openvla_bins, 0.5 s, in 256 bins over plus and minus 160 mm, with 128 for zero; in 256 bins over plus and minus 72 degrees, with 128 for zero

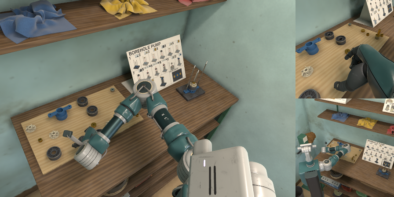R -302 178 888, -66 27 70, 43 -63 65, 46, tips 15 5 125, 15 89 125, 6 44 74, -10 41 66, -22 39 59. Base. Camera 886, 12 -68 -72

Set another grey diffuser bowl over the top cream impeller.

68 165 105 128 124 123 122 128 128 128 128 128 128 128 128 128 128 128 128 128 128 128 128 128 128
